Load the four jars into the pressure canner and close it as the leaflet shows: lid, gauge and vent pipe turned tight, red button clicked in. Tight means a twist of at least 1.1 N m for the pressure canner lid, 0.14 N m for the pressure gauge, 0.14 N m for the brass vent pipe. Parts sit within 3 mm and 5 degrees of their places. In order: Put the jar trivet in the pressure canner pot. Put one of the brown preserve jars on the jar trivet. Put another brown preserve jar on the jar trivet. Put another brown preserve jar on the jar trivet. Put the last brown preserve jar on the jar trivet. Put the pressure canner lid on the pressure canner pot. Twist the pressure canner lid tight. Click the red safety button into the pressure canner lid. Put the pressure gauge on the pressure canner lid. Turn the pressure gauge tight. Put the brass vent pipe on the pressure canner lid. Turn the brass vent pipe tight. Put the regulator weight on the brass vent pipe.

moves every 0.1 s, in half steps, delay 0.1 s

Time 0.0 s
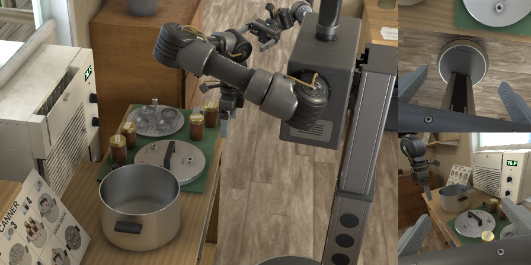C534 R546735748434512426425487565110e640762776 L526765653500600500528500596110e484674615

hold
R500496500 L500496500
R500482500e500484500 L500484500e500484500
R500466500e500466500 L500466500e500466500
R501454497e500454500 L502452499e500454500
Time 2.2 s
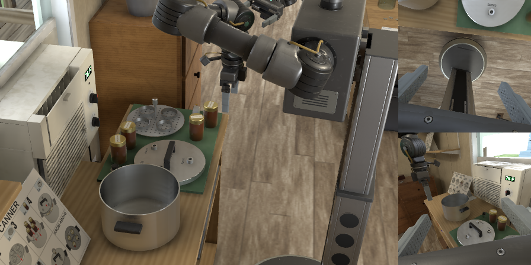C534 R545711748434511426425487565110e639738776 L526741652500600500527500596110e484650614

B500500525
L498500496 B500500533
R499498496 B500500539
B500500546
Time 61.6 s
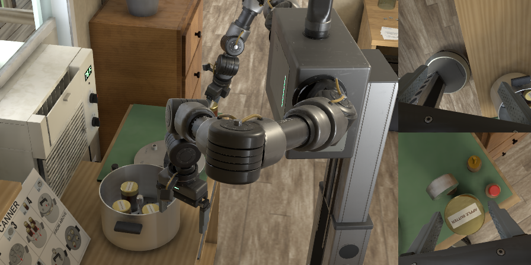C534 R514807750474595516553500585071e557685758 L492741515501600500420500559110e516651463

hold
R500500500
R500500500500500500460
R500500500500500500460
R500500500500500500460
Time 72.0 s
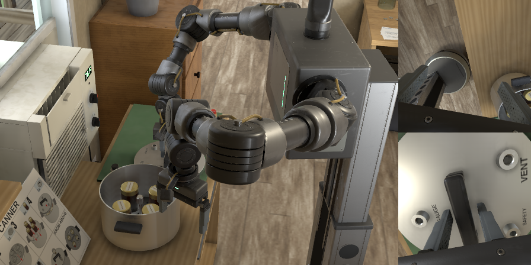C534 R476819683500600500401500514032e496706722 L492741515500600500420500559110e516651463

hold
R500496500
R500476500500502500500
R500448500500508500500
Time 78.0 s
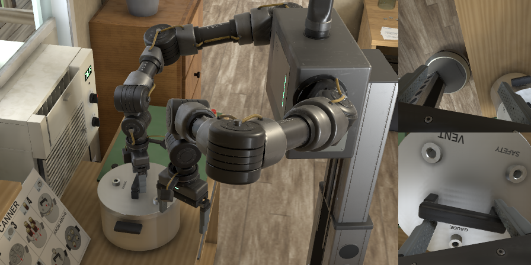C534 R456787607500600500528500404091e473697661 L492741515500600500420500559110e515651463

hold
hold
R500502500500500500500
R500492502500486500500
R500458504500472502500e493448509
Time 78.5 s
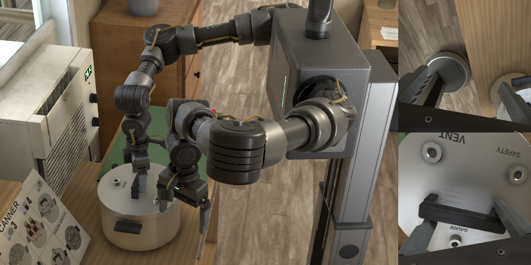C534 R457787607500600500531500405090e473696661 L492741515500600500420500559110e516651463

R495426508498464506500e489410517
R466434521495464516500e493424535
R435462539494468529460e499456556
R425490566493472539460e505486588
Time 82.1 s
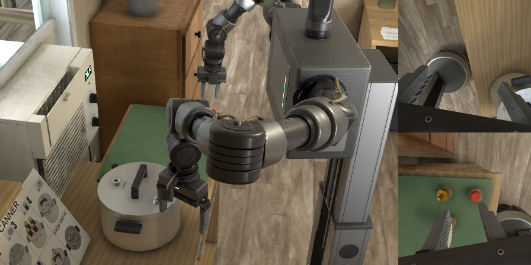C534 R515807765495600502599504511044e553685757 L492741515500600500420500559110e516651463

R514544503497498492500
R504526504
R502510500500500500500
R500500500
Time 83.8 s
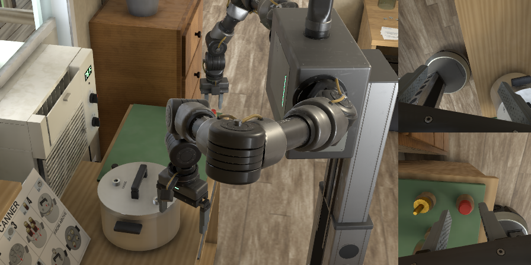C534 R517819766500600500599500513044e544693755 L492741515500600500420500559110e516651463

R500518500500500500460
R500510498500500500460
R500502500500500500462
hold
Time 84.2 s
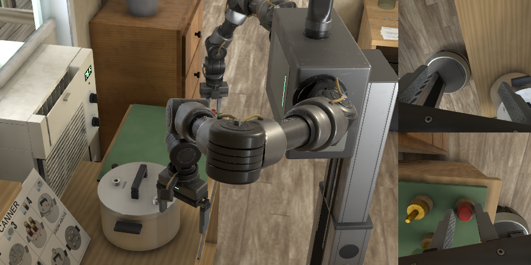C534 R517823765500600500599500513021e542696754 L492741515500600500420500559110e516651463

R500494500
R500466500
R500432500
R496400494502500504500
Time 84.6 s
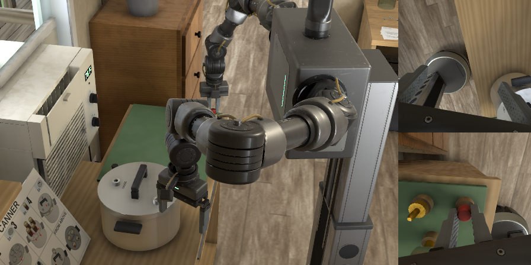C534 R517818766500600500599500513020e546691756 L492741515501600500420500559110e515651463

R486386495502498506500
R450406522507494513500
R409434545510490521500
R380454530516488529500
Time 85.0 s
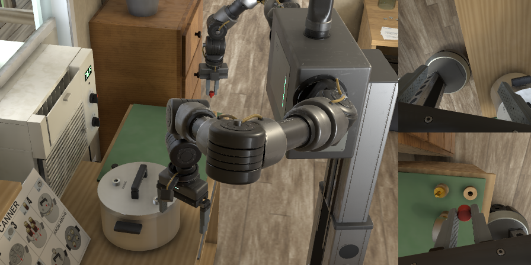C534 R513799767494600503599505515020e557683758 L492741515500600500420500559110e515651463

R367458493519486535500
R374460452519486535500
R387458423517486533500
R400462404514486529500
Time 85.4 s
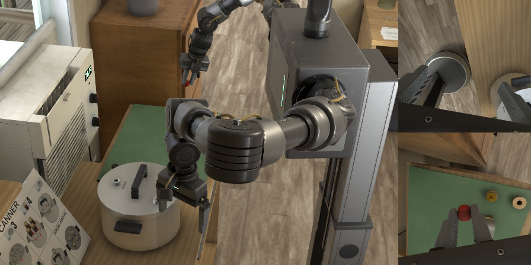C534 R487790767472595513594524526020e554683758 L491741515501600500420501559110e515651463

R409466395510486525500
R415472389506488522500
R420476384503488518500e437512485
R428476379501488516500e430508482
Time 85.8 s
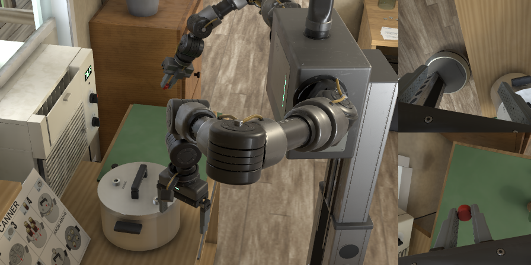C534 R466782743452586517584539538020e543686755 L492741515500600500420500559110e516651463

R434474375499488516500
R443480372497488512500
R447482370495486510500
R451482368493486509500
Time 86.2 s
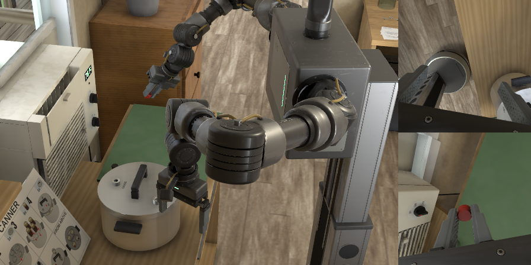C534 R453778720443581512577547544020e531688751 L492741515500600500420500559110e515651463

R455484365491488507500e416512453
R461484363490486503500e414508449
R467484360490486501500e415510443
R475486360490486499500e416508435
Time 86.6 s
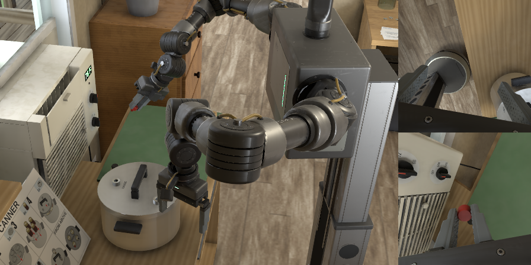C534 R443774688439579500569554549020e510691739 L492741515501600500420500559110e515651463

R478486357490486497500e414502425
R483488361489486493500e417498416
R489490360491488491500
R495490360495488488500
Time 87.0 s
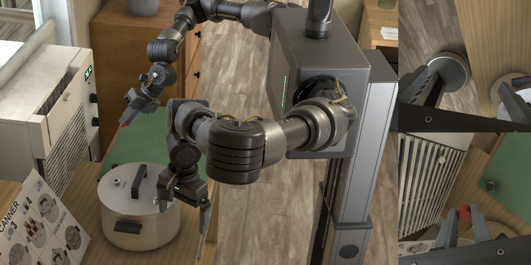C534 R439772662441580490566555551020e496692727 L492741515500600500420500559110e516651463

R501490359499488486500
R509492359501486484500e431486371
R515494362503486482500
R521492364506488479500
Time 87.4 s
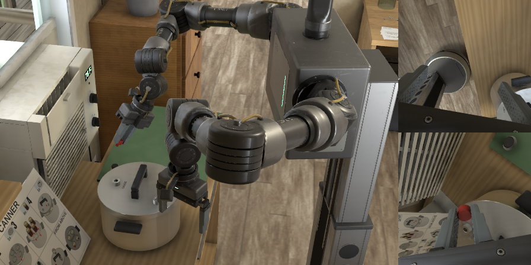C534 R439770632450585483566550556020e480691703 L492741515500600500420500559110e516651463

R529494365510488475500
R544494372514486471500
R562496379517484466500e485464341
R593498404521484462500e496448352
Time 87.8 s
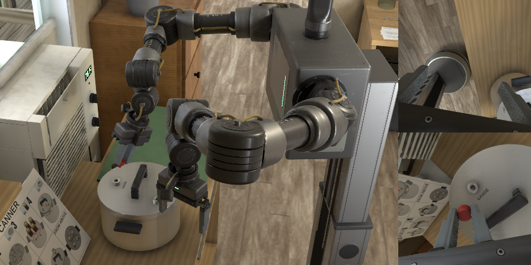C534 R445769604468594485568534565020e472688673 L492741515501600500420500559110e516651463

R613500431521484462500e506438373
R608522471517488466500e511468415 Le500498500
R584542497512490477500e506506453
R549560508507494485500
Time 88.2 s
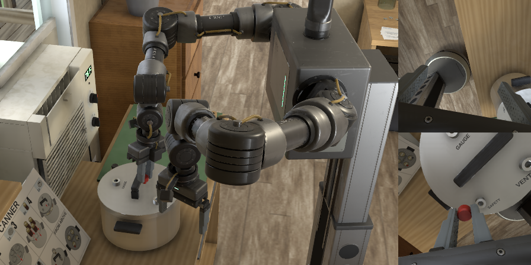C534 R465770589493600497566507575020e472678647 L492741515500600500420500559110e515651463

R514556505
R500538500
R500514498500500500500
R500500498
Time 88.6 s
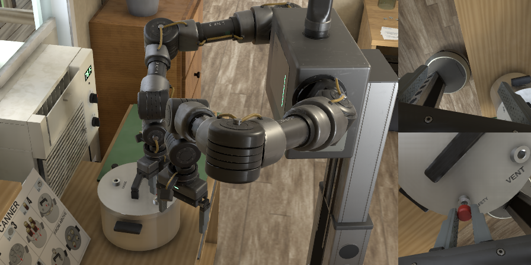C534 R471782590500600500564500577020e473685644 L491741515501600500420500559110e515651463

hold
hold
hold
R498510502
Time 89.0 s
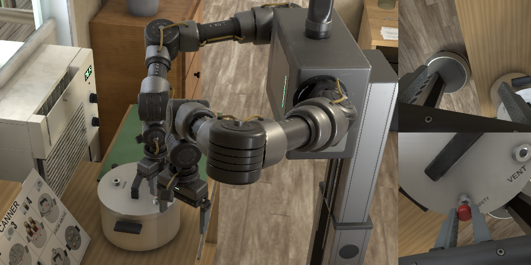C534 R471781589500600500564500577020e473685643 L492741515500600500420500559110e516651463

R500520502
R502524502
R502522500
R500522500
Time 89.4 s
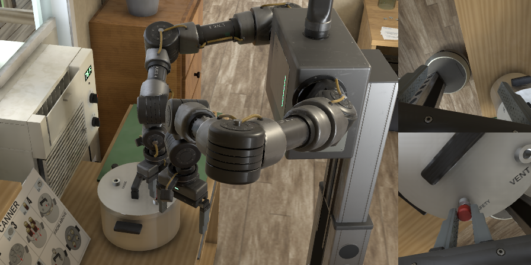C534 R471785590500600500564500577020e474688643 L492741515501600500420500559110e516651463

R498524502
R500522502
R500522502
R498522502
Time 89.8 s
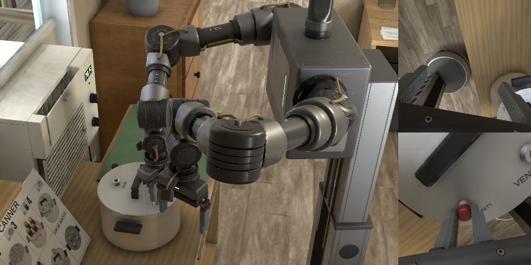C534 R471788589500600500564500577020e474690643 L492741515500600500420500559110e516651463

hold
hold
R498512502
R498504502
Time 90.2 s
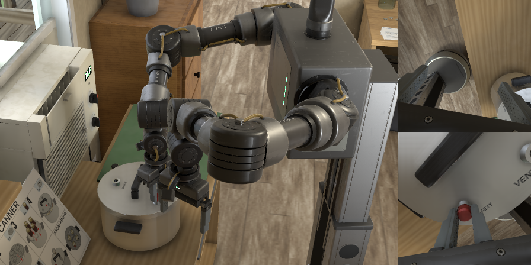C534 R471788589500600500564500577020e474690643 L492741515500600500420500559110e515651463

R498498502
R498496502
R498494502
hold
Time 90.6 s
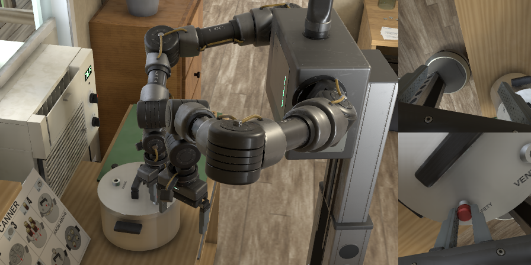C534 R471788589500600500564500577020e474690643 L492741515501600500420500559110e516651463

hold
R498494502500500500524
hold
hold
R502500500
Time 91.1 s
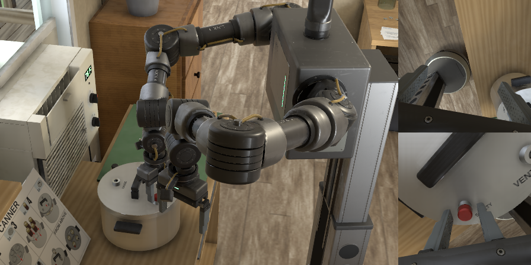C534 R471787590500600500564500577044e474689644 L492741515500600500420500559110e516651463

R502488500
R500464500
R490442501498498504500
R474432504497490510500
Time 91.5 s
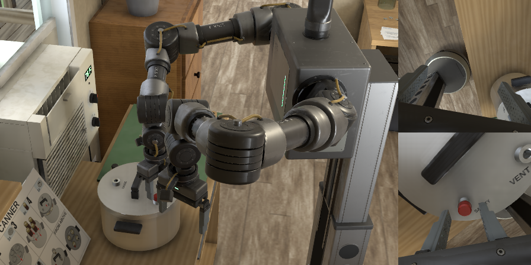C534 R471782590500600499564501577044e473687644 L492741515501600500420500559110e516651463

R447446512491480519504e491446533
R416472523488468529500
R403496546487460537500
R416506573489458541500
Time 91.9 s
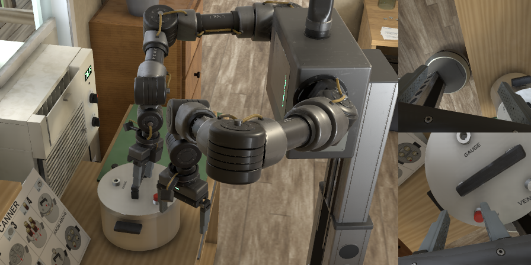C534 R455773594481598490544518588048e471677655 L492741515500600500420500559110e515651463

R435506594495460541500
R454506604499464538500
R467506609505466534500e514500617
R477506612509470531500e519498613
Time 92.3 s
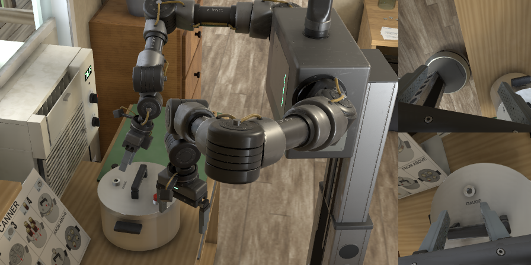C534 R445775612462590482516526595048e471677674 L492741515501600500420500559110e515651463

R481504612512472529500e530514620
R487506613516474527500e540528623
R491510615520476522500e548534619
R495508617522476520500e557528614
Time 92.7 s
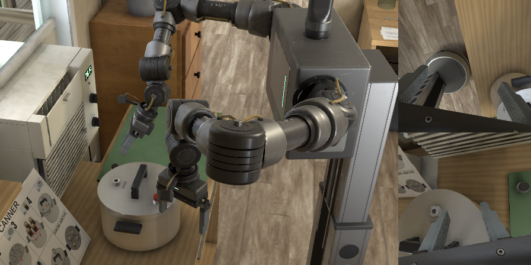C534 R441776636448583481492517598048e478680699 L492741515501600500420500559110e516651463

R499506616524478518500e565526607
R503508616527480516500e568526595
R507510616529480512500e567516583
R511510615533482507500e569518581
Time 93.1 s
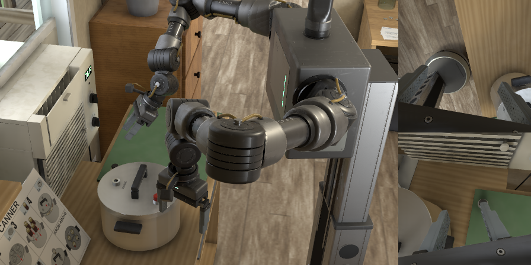C534 R442778664440579489474494597048e494686725 L492741515501600500420500559110e516651463

R515510615533482505500e568510569
R519510615532482501500e565500561
R521510613530482498500e569504555
R527512614530482496500
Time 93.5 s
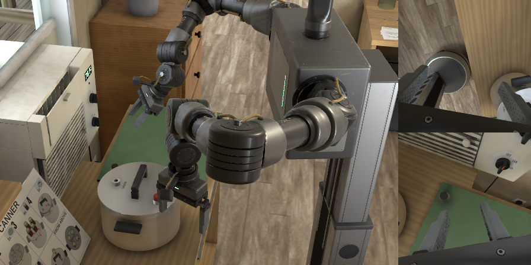C534 R445780688440580499462473589048e508687739 L492741515500600500420500559110e516651463

R533514614529480492500
R535512612527478490500
R539512609525478486500
R545514609523478482500
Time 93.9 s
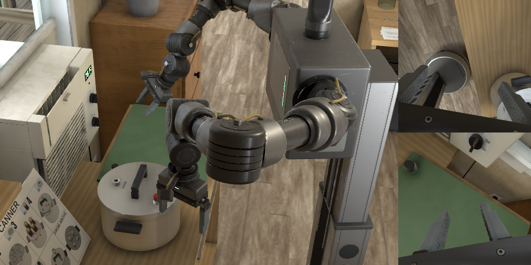C534 R453783711445584507447460575048e523686748 L492741515500600500420500559110e516651463

R549516604520476480500
R552516602518474478500
R560518597516472475500
R568518595514470471500
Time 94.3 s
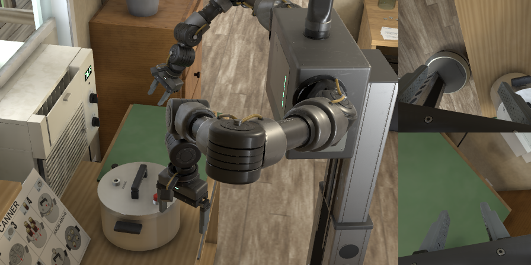C534 R462785730456589509431460560048e532684752 L492741515500600500420500559110e516651463

R577520584509466467500
R588520575505464463500
R599522552501464462500
R607526527499466462500
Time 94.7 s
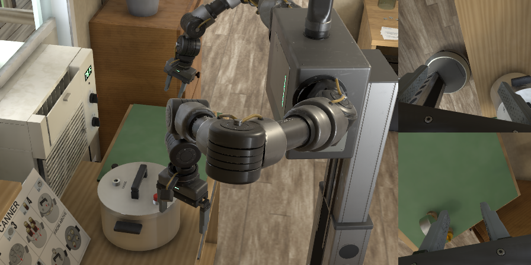C534 R480790747476597506411476538048e542683755 L492741515500600500420500559110e516651463

R601534508497470466500
R578544500496476474500
R548548498497484482500
R522548502499490490500
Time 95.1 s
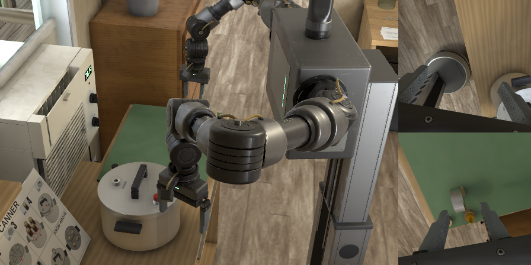C534 R498798749497600500402497519048e544684756 L492741515500600500420500559110e516651463

R504534504500496496500
R500516502
hold
hold
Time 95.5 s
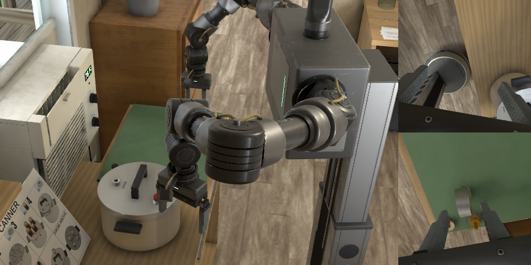C534 R500804749500600500401500516048e539686754 L492741515501600500420500559110e516651463

hold
hold
hold
R500516500
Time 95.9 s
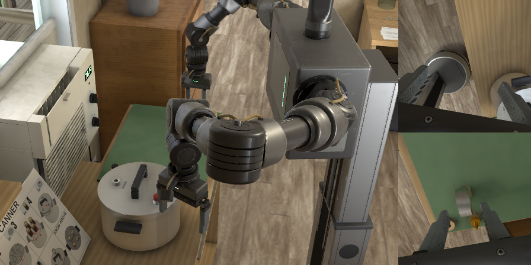C534 R500803749500600500401500516048e539686754 L492741515500600500420500559110e516651463

R500534500
R500542500
R500540498
R500530498
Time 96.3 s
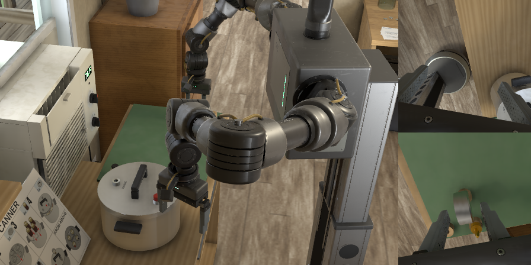C534 R500810749500600500401500516048e536689753 L492741515500600500420500559110e516651463

R500522500500500500460
R500512500500500500460
R500504500500500500460
R500498500500500502463
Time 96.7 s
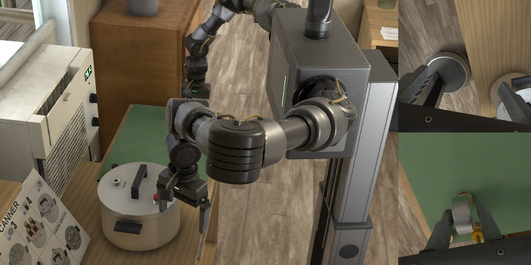C534 R500814749500600500401500516023e533692752 L492741515500600500420500559110e516651463

hold
R500498500500500500500
R500496500
R500476500e521494508
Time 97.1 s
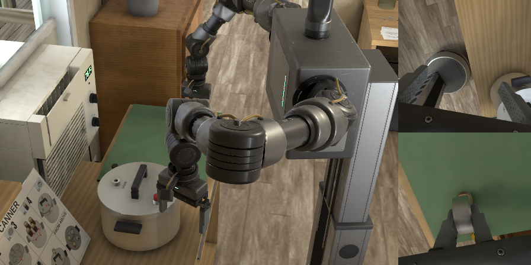C534 R500814749500600500401500516021e533692752 L492741515500600500420500559110e516651463

R498450500
R488426497502500506500
R469416490503500514500
R436428481506500524500
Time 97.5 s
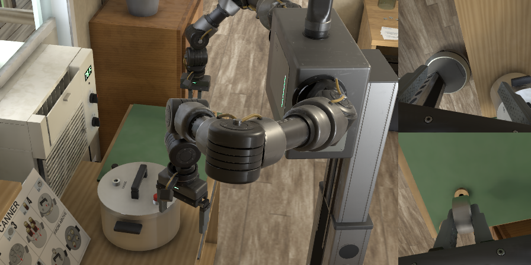C534 R498803749497600501401497516021e539688754 L492741515501600500420500559110e516651463

R407448471509500531500
R398462452509500535500
R402468436509500537500
R415468423507500536500
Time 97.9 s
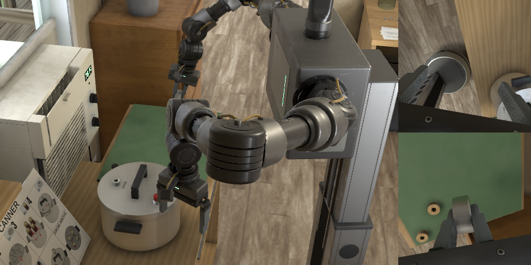C534 R479792741475597507405474515021e542685755 L492741515501600500420500559110e516651463

R425468416505500532500
R428470407502500530500
R434472405500498526500
R438474403498498522500e440506475
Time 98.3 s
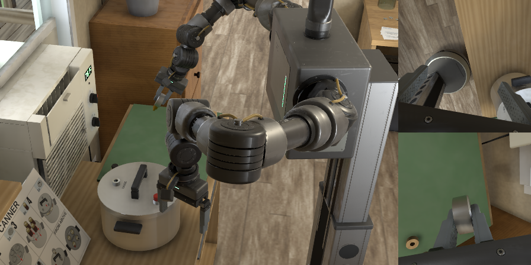C534 R463786724454588510413453514021e535687753 L492741515500600500420500559110e516651463

R442474402496498520500
R444474398493498517500
R449474396493496513500
R453474393491496511500
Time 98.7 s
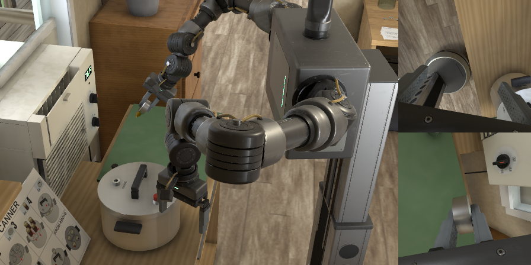C534 R451780703442581506420442515021e522689747 L492741515501600500420500559110e516651463

R455476395489496507500
R457478393486496503500
R461478391484494499500e431494443
R465480390486494495500e429490436
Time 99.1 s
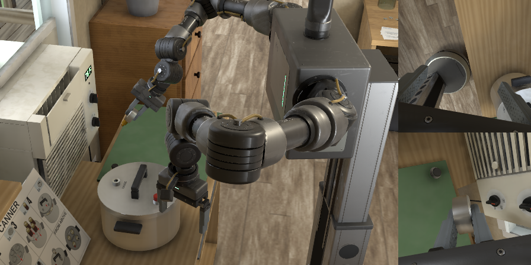C534 R441775678439579496421441518021e504690735 L492741515500600500420500559110e516651463

R467480390487496491500
R471480390491498487500
R473480390495498482500
R477482389498498478500
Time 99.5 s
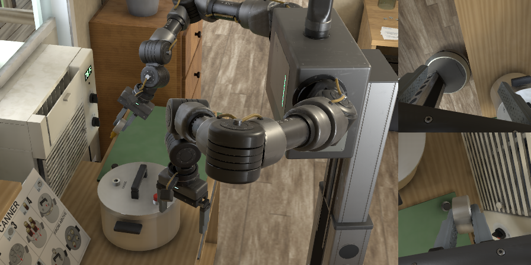C534 R435772657445583489417448520021e492689723 L492741515500600500420500559110e515651463

R479482389500498476500
R485480391502498472500
R493482390505500467500e445464368
R505482393509500461500e454458349 Le500502500
